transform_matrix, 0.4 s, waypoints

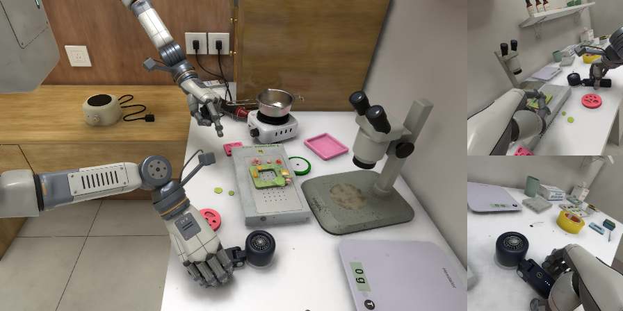R 384 -242 768, 29 3 -96, 38 -92 8, 55, tips 15 11 124, 21 81 125, 4 82 125, -12 82 122, -28 84 109. L 384 67 873, -1 -43 -90, -75 60 -28, 0, tips 33 -78 94, 29 -110 122, 5 -40 64, -10 -38 59, -22 -38 54. Camera 355 -574 1310, 13 76 -63, 99 -15 2
right matrix: 0.880 0.376 0.289 0.384 0.384 -0.923 0.030 -0.242 0.278 0.085 -0.957 0.768; gripper: 0.055; thumb: 0.015 0.011 0.124; index: 0.021 0.081 0.125; middle: 0.004 0.082 0.125; ring: -0.012 0.082 0.122; little: -0.028 0.084 0.109
left matrix: -0.664 -0.748 -0.013 0.384 -0.673 0.605 -0.427 0.067 0.327 -0.275 -0.904 0.873; gripper: 0.000; thumb: 0.033 -0.078 0.094; index: 0.029 -0.110 0.122; middle: 0.005 -0.040 0.064; ring: -0.010 -0.038 0.059; little: -0.022 -0.038 0.054

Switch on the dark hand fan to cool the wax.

right matrix: 0.880 0.376 0.289 0.377 0.384 -0.923 0.030 -0.246 0.278 0.085 -0.957 0.816
